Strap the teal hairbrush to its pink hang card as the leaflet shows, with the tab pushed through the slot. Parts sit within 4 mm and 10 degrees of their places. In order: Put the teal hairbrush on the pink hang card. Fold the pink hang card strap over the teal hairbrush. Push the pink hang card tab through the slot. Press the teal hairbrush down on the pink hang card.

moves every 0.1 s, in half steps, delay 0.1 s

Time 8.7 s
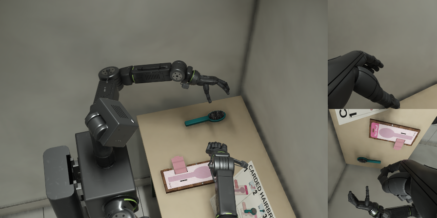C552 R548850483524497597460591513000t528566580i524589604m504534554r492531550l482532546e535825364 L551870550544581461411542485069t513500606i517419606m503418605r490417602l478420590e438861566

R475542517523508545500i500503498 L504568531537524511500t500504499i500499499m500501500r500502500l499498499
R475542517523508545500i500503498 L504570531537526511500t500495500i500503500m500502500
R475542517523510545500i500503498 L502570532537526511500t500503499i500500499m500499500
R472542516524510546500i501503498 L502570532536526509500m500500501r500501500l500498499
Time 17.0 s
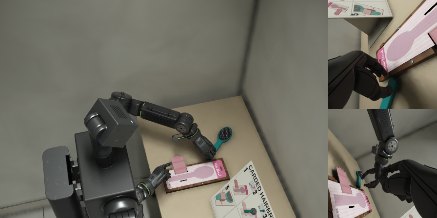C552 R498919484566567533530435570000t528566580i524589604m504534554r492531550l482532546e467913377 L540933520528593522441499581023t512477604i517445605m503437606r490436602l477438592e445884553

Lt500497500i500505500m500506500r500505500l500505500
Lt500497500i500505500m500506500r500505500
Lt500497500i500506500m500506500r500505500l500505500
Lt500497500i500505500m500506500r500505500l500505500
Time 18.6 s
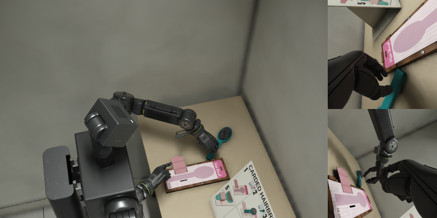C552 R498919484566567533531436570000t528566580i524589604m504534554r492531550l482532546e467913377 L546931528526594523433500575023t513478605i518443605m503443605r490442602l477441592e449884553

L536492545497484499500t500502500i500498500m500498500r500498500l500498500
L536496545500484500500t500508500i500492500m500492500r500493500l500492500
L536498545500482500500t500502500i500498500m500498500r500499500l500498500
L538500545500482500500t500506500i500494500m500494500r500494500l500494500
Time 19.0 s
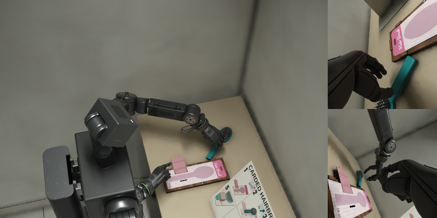C552 R498919484566567533531436570000t528566580i524589604m504534554r492531550l482532546e467913377 L552930535524594524427501568033t513483605i518438605m503437605r490438602l477436592e453884552

L538502545498482501500t500502500i500498500m500499500r500498500l500498500
L536504545497484499500t500507500i500493500m500493500r500493500l500493500
L536508544497484499500t500502500i500498500m500498500r500498500l500499500
L536510544499484498500t500507500i500494500m500493500r500494500l501494499
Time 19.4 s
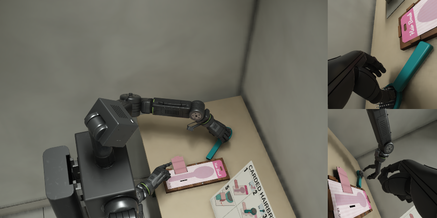C552 R498919484566567533531436570000t528566580i524589604m504534554r492531550l482532546e467913377 L558932543521594525421502561043t512488605i518433605m503433605r489432602l476431592e458884550

L534510540500484500500t500502500i500498500m500498500r500498500l501499499
L529510533500488500500t500507500i500493500m500493500r500493500l500494499
L522508526500490500500t500511500i500489500m500490500r500489500l500492498
Lt500515500i500487500m500485500r500485500l500488496
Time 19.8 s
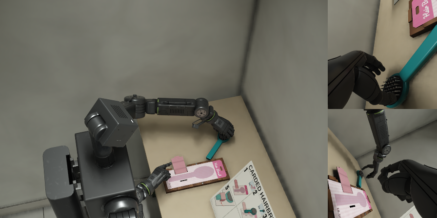C552 R498919484566567533531436570000t528566580i524589604m504534554r492531550l482532546e467913377 L563933549519595526417502556062t512498605i518423606m503423606r489423602l477423591e462884548

L505500507m500489500r500490500
Li500494500r500494500l500494498
hold
hold
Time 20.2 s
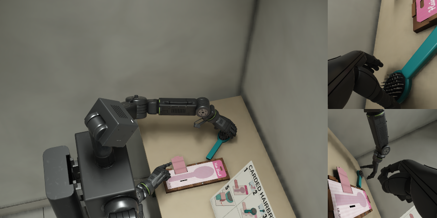C552 R498919484566567533531436570000t528566580i524589604m504534554r492531550l482532546e467913377 L563934549519595526417502555079t512506604i518414605m503415606r489414603l477415587e463884548

hold
L497516497t500501500i500499500m500499500r500499500l500499500
L495536498
L495548498
L495546498
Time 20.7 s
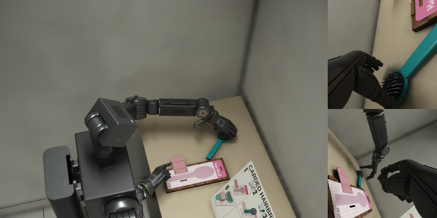C552 R498919484566567533531436570000t528566580i524589604m504534554r492531550l482532546e467913377 L563937549519595526417502555081t512507604i518414605m503414606r489413603l477415587e463886547

L497532497
hold
hold
Lt500498500i500501500m500502500r500502500l500503501
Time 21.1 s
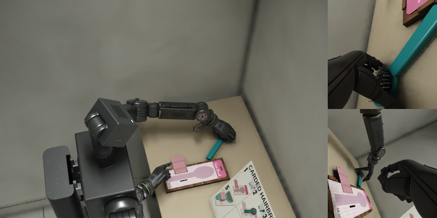C552 R498919484566567533531436570000t528566580i524589604m504534554r492531550l482532546e467913377 L563942549519595526417502555081t512507604i518414605m503414606r489413603l477415588e464887546

Lt500496500i500503500m500504500r500504500l500504502
Li500502500m500504500l500505502
Lt500498500i500500499m500504500r500504500l500505502
Li500498499m500504500r500504500l500505502
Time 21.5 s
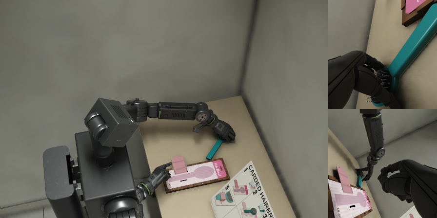C552 R498919484566567533531436570000t528566580i524589604m504534554r492531550l482532546e467913377 L563942549519595526417502555072t512504605i518420607m503418605r489417603l478423591e464887546

Li500497499m500504500r500504500l499505501
Lt500498499i500492498m500505500r500504500l499504500
Lt500496500m500505500r500504500l500504500
Lt500495500m500505500r500504500l500504500
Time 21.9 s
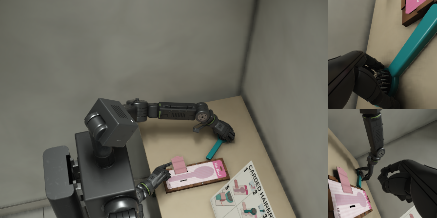C552 R498919484566567533531436570000t528566580i524589604m504534554r492531550l482532546e467913377 L563942549519595526417502555069t512502604i517418606m503423605r489422602l477429592e464887546

Lt500495500m500505500r500504500l500504500
Lt500495500m500505500r500504500l500504500
Lt500495500m500505500r500504500l500504500
Lt500497500i500501500m500501499r500499500l500496500
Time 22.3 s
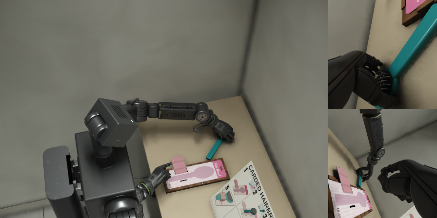C552 R498919484566567533531436570000t528566580i524589604m504534554r492531550l482532546e467913377 L563942549519595526417502555064t513497604i518413605m503428606r489428602l477434592e464887546

Lt500490500i500505501m500502499l500490499
Lt501483499i500508502m500504499
Lt501482499i500508502m500506499
Lt500483499i500508502m500511499r500501500l500499500
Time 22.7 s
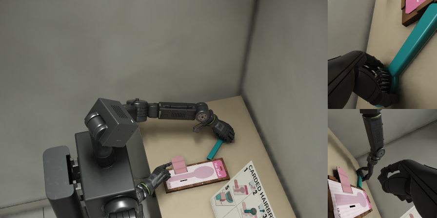C552 R498919484566567533531436570000t528566580i524589604m504534554r492531550l482532546e467913377 L563942549519595526417502555056t513491604i518422607m503424605r489425602l477424591e464887546

Lt500486499m500514499r500503500l500502501
Li500504500
hold
hold
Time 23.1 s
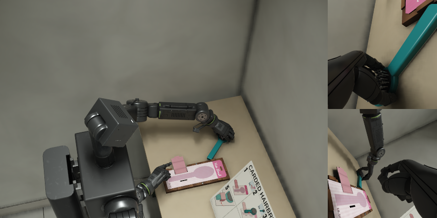C552 R498919484566567533531436570000t528566580i524589604m504534554r492531550l482532546e467913377 L563942549519595526417502555053t512492605i517427608m503425606r489428602l477426592e464887546

hold
L499482498t501483498i500501500m501514498
L498468496t501481497i500503500m501515497
L494454490500504500500t501480497i500504500
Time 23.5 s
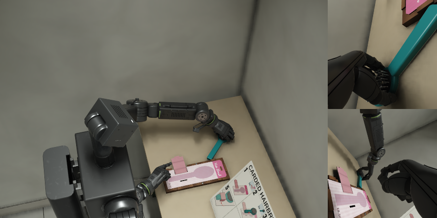C552 R498919484566567533531436570000t528566580i524589604m504534554r492531550l482532546e467913377 L563940549519595526417502555053t512491605i518426607m503425606r489428602l477426592e463887546

L488454481500508500500m501516498
L482460473500512500500l500501500
L481470469500512500500t502480497i499507500m501515498r500504500l500502500
L485482474
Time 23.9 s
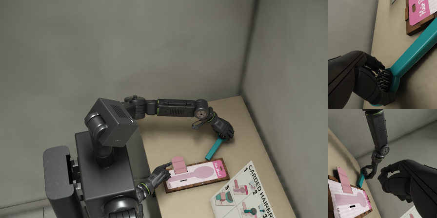C552 R498919484566567533531436570000t528566580i524589604m504534554r492531550l482532546e467913377 L561934546521595525420502560051t511490604i518426607m504427606r489428602l477428592e461885549

hold
L494496492500502500500
Lt504478497i499505500
hold
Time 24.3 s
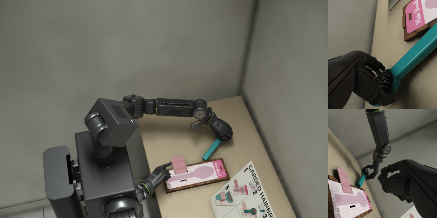C552 R498919484566567533531436570000t528566580i524589604m504534554r492531550l482532546e467913377 L560933544521594525421502562051t511491605i518427607m504428606r489429603l477429592e460885549

L498498496
L499500498t505479497
L501504508494498502500
L501510519488500503500t505480498i499503500m499513498
L503518527483500505500t505481498
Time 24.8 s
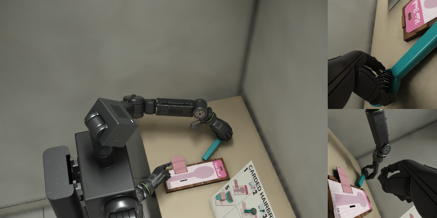C552 R498919484566567533531436570000t528566580i524589604m504534554r492531550l482532546e467913377 L560935546520596521421503562051t513491605i517427607m504428606r489429603l477429592e461885549

L502522532481500506500
L503522527483498505500t502482498
L502522521486498504500
L501520513488498503500t498483497m501512497r500503499
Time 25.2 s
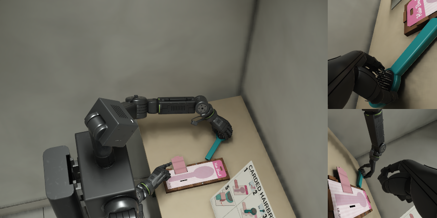C552 R498919484566567533531436570000t528566580i524589604m504534554r492531550l482532546e467913377 L560939550517598512421507561050t516490605i517427607m503428606r489430603l477429592e464885548

L501518508490498502500t498488498i500503500m501509498r500502499
Lt499496500i500501500m500503500r500501500
Lt500501500i500499500m500499500r500499500
Li500498500m500498500r500498501l500499500
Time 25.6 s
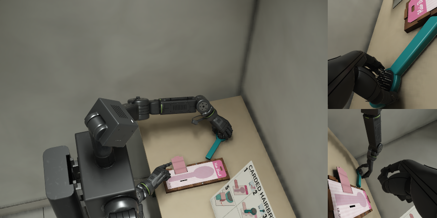C552 R498919484566567533531436570000t528566580i524589604m504534554r492531550l482532546e467913377 L561941551517598508421508560052t516492605i517426607m503428606r489430602l477429592e466885546

Lt500501500i500498501m500497500r500498500l500498500
Lt500502500i500497500m500497500r500497500
Lt500507500i500494499m500493500r500493500l500495499
Lt498513500i501492498m500490499r500488500l500491496
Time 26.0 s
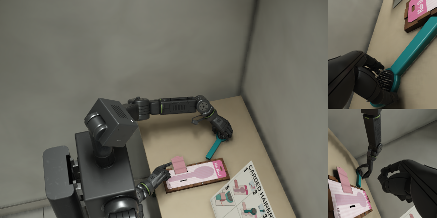C552 R498919484566567533531436570000t528566580i524589604m504534554r492531550l482532546e467913377 L561941551517598508421508560061t516496605i517423607m503422606r489424603l477424591e466885546

Li501489497l500491496
Lt497507499i501490497m501496499
Li500494499
Lt499500500i500497499
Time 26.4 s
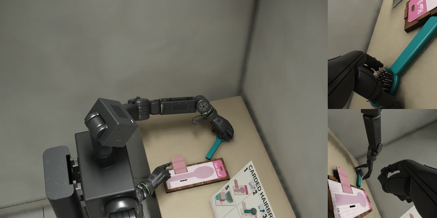C552 R498919484566567533531436570000t528566580i524589604m504534554r492531550l482532546e467913377 L561941551517598508421508560077t513505604i517415606m503416605r489416603l477417588e466885546

Li500499500
Li500502500
Li500503500
hold
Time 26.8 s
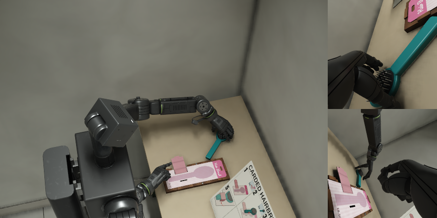C552 R498919484566567533531436570000t528566580i524589604m504534554r492531550l482532546e467913377 L561941551517598508421508560075t513505605i517417606m504417605r489416603l477417588e466885546

hold
L503502501505494502500t500499500i500498499m500501500r501501500
L508506503510488504500t500496501i500495499m500502500r501502500l500501501
L512508504513484505500t500499499m500501500r500501500
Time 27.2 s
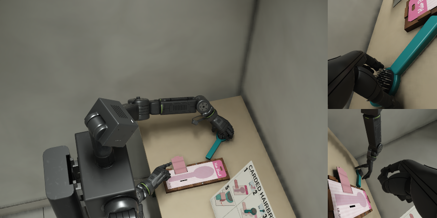C552 R498919484566567533531436570000t528566580i524589604m504534554r492531550l482532546e467913377 L561941551515598511419506558073t513504605i517420607m504417605r490417603l477417588e466885546

L512508504513484505500t500500499i501498498l500499500
L510504502510488504500l500501500
hold
hold
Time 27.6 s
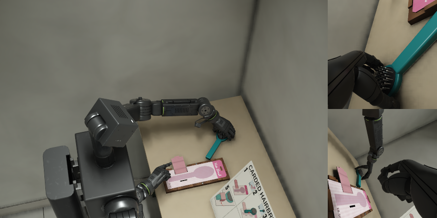C552 R498919484566567533531436570000t528566580i524589604m504534554r492531550l482532546e467913377 L563943552511598517415501552073t513503604i518418605m504418605r489417603l477418589e468885545

Lt500495500i500504500m500503500r500501500l500510503
Lt500493500i500507500m500505500r500504500l500514503
Lt500493500m500505500
Lt499493500i500507500m500505500r500504500l500508501
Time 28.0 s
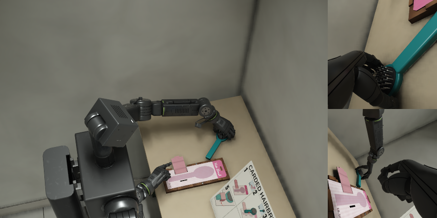C552 R498919484566567533531436570000t528566580i524589604m504534554r492531550l482532546e467913377 L563943552511598518415500552062t513498604i518424605m504422605r489420603l477431591e468885545

Lt499493500i500507500m500505500r500504500l500506500
Lt500498500i500502500m500505500l500506500
Lt500497500i500502500m499500500r500505500l500496500
Lt501490500i499505500m500501500r500508500
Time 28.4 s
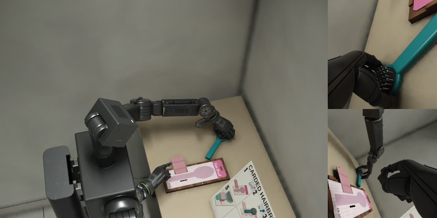C552 R498919484566567533531436570000t528566580i524589604m504534554r492531550l482532546e467913377 L563943552511598518415500552058t513496604i518426605m503425605r489426603l476434592e468885545

Lt501482500i499509501m500503500
Lt501479499i499511500m500505500r500503500
Li500511500
Lt500480498i500512499m500506499
hold
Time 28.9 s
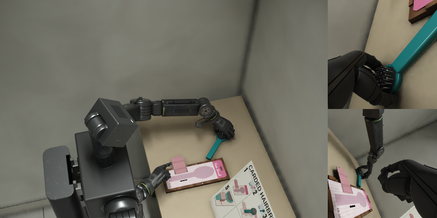C552 R498919484566567533531436570000t528566580i524589604m504534554r492531550l482532546e467913377 L563943552511598518415500552056t513494605i518427605m503425605r489428603l477430592e468885545

hold
L497482497
L497466497
L497454499
L499452498
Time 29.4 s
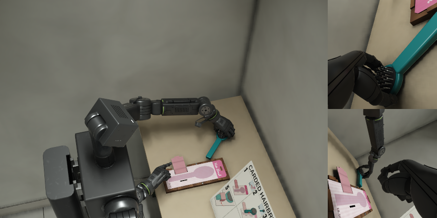C552 R498919484566567533531436570000t528566580i524589604m504534554r492531550l482532546e467913377 L563939552511598518415500552056t513494605i518427605m503425605r489428603l477430592e467884547

L499464498
hold
L499488498
hold
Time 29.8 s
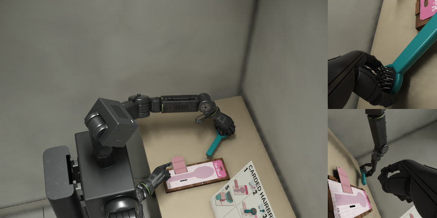C552 R498919484566567533531436570000t528566580i524589604m504534554r492531550l482532546e467913377 L563935553511598518415500552056t513494605i518427605m503425605r489428603l477430592e466883548

hold
hold
R494506496500504506500 L486496478500508500500
R491514495501508513500 L475492456500518500500
R489520494501512519500 L460490430500530500500
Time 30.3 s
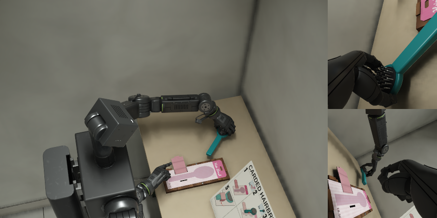C552 R497920483565569532533436570000t528566580i524589604m504534554r492531550l482532546e466913378 L562934550512598518417500555056t513494605i518427605m503425605r489428603l477430592e465883549

R487522495500514522500 L450490411500538500500
R484522494500514522500 L442492398500544500500t499480498m501505500
R484524494500514522500 L442494392500546500500
R486526493501516523500 L439496391498548501500
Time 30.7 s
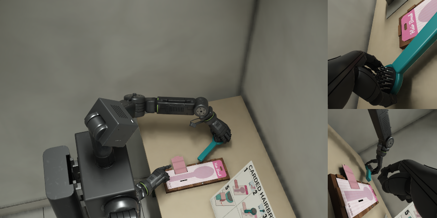C552 R495924483559576527546441566000t528566580i524589604m504534554r492531550l482532546e461913379 L554933536516598515430500572056t512494605i518427605m504425605r489427603l477430592e459884550

R486526493499516524500 L439498391498548501500
R486526493499516524500 L438500389498548501500
R486526493499514524500 L438504389501548502500
R486524493501514523500 L439506391500548500500
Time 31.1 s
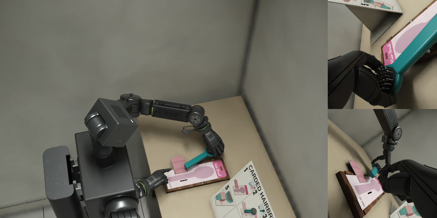C552 R493929482550584523559448562000t528566580i524589604m504534554r492531550l482532546e456913381 L545933518519598511451500587056t512494605i518427605m504425605r489427603l477430592e455885550

R489524494500514522500 L441508395500546500500
R489524494500514520500 L449508409498540501500
R489520494499512518500 L460508426498532501500
R491514495501508513500 L474504453498520501500
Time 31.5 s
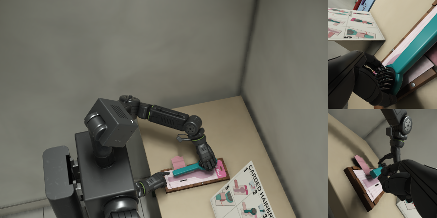C552 R491933481543588520568455558000t528566580i524589604m504534554r492531550l482532546e452913383 L537934505521598506470500595056t512494605i518427605m504425605r489427603l477430592e454887549

hold
L494500490500504500500
hold
Lt501480498
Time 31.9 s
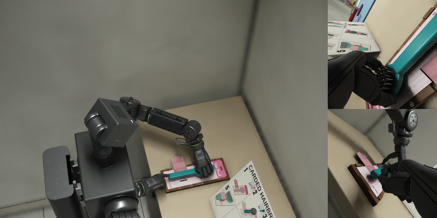C552 R491934481539590519571457556000t528566580i524589604m504534554r492531550l482532546e451913384 L535935501521598505477500597056t512494605i518427605m504425605r489427603l477430592e454888548

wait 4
L501500497
hold
hold
L499498498
Lt502480498r501502500
hold
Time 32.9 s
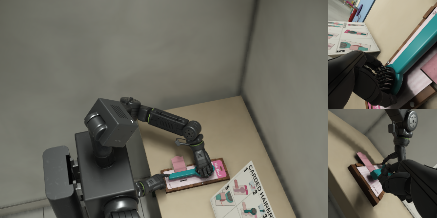C552 R490934481539590519571457556000t528566580i524589604m504534554r492531550l482532546e451913384 L535935500521598505477500597056t513494605i518427605m504425605r489427603l477430592e455888548

hold
L497506499
L497514497498498501500
L498520496
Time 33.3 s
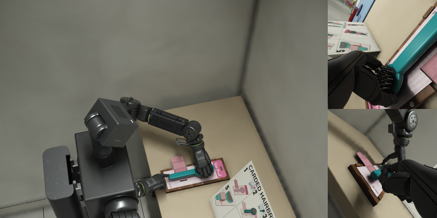C552 R490934481539590519571457556000t528566580i524589604m504534554r492531550l482532546e451913384 L535936501521598504477501597056t513494605i518427605m504425605r490427603l477430592e455888548

L498518496t501485499i499509500m500504500
L499512498t500495500i500503500m500501500r500501500
Lt500501500i500499500m500499500r500499500
Lt500501500i500499500m500499500r500498500l500498500
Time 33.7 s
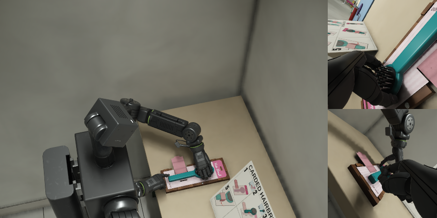C552 R490934481539590519571457556000t528566580i524589604m504534554r492531550l482532546e451913384 L535939500521598504476501597060t513496605i518425605m504423605r489426603l476429592e454889547

Lt500502500i500498500m500498500r500498500
Lt500502500i500498500m500497500r500497500l500497500
Lt500507500i500494500m500494500r500494500l501497500
Lt500510500i500493500m500494500r500492500l501492498
Lt500509499m500497500
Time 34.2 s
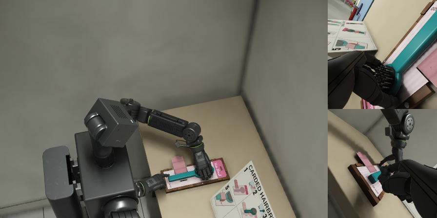C552 R491934481539590519571457556000t528566580i524589604m504534554r492531550l482532546e451913384 L535939500521598504476501597074t513504605i518418605m504417606r489419603l477422591e454889547

Lt500503500i500498500l500493497
Lt500499500
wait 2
R510508502498502501500 L498476496
R518518508 L497454499t500498500i499503500m500502500r500501500l499500500
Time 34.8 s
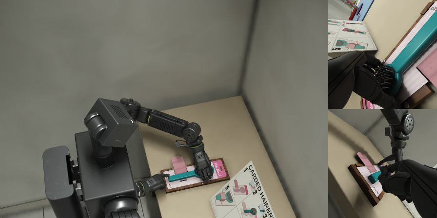C552 R491934481539590518571457556000t528566580i524589604m504534554r492531550l482532546e451913384 L535938500521598504476501597075t513504605i518417605m504417605r489417603l477419589e454889547

R524528510e522504512 L488446507495502498500t500496501m500501500r500502500
R521530509501500502500 L478452516490504498500t500491501i500505501m500502500r500505500l499502501
R513528505 L468466522485504495500t500496500i500503500m500504500r500503500
R507524501 L466476527482504494500i500505500r500504500l500503501
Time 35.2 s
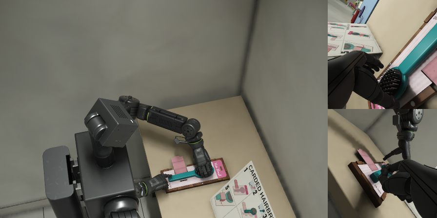C552 R494939482539590518572458556000t528566580i524589604m504534554r492531550l482532546e454913385 L533931502522598500477506597064t513498605i518422606m504420605r489421603l477422590e451885551

R502520499 L462484529480506493500t499500499i500503500m500505500r500504500
R499516498 L462488529480506493500t499498500i500504500m500505500l500504501
R498514496i501502498 L462492529480506493500t500497500i500504500m500505500r500504500
Ri501501498 L465496530482504494500t500496500m500505500r500504500l500504500
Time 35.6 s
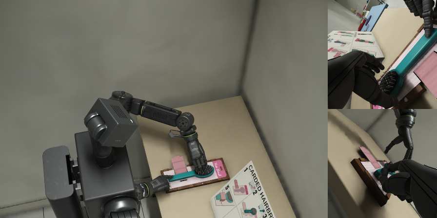C552 R494941483539590519572458556000t528566580i524592603m504534554r492531550l482532546e455913385 L528929506525596490480516597059t512497605i518426606m504425605r489425603l477425592e444882554

Ri501500498 L465498530482504494500i500504500m500505500r500504500
L464498528482504494500t500497500i500504500m500505500r500504500l500505500
Ri500497499 L464500528482504494500t500497500i500504500m500505500r500505500
Ri500496499 L463502526481506495500t500494500i500504500m500505500r500505500l500505500
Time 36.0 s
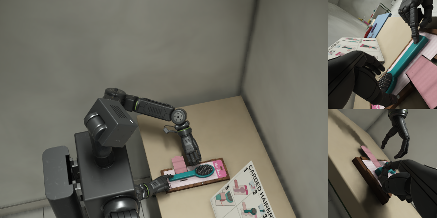C552 R494942482539590519572458555000t528566580i524596600m504534554r492531550l482532546e455913385 L522928511528594479483526595050t513493605i517431606m504431606r490429603l477430592e437880556

R499500498i500495501 L463504526482506492500t500496500i500505500m500505500r500505500
L465506525482506492500t500495500i500505500m500505500r500505500l500505500
Ri500495502 L464508524482504492500t500496500i500505500m500504500r500505500e472496501
Ri500495503 L464508524482504494500t500494500i500506500m500505500r500506500l500505500
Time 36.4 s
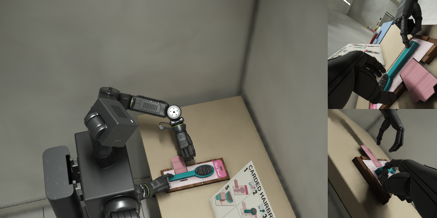C552 R495942483539590518572458556000t528566580i524595599m504534554r492531550l482532546e455913385 L516929515531589467488538592038t513487605i517437606m504438606r490436603l477436592e431880556

L463510524481504495500
Ri500494503 L463512526481506495500t500495500i500506500m500506500r500506500l500505500
L464518528482506494500t500495500
L466526527482506494500t500495500
